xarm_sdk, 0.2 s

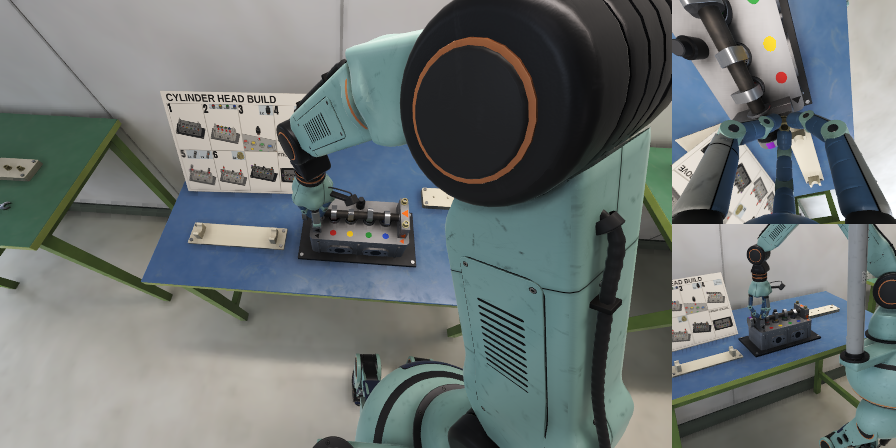R 379 288 162, -1 -1 -100, -66 76 0, 8, tips 0 -12 146, 12 5 146, -10 6 146. Base. Camera 38 214 736, 49 3 -87, 7 -100 0
arm.set_servo_cartesian([378.9, 287.8, 161.7, -180.0, -0.7, -139.1])
arm.set_gripper_position(50)
arm.move_thumb(0.0, -11.7, 145.9)
arm.move_index(11.6, 5.4, 146.0)
arm.move_middle(-10.1, 6.3, 145.6)
base.move(0.0, 0.0, 0.0)

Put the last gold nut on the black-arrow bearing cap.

arm.set_servo_cartesian([379.0, 287.9, 160.7, -179.8, -0.3, -167.6])
arm.set_gripper_position(0)
arm.move_thumb(0.0, -4.2, 142.3)
arm.move_index(0.9, 0.1, 140.5)
arm.move_middle(-0.8, 1.0, 140.4)
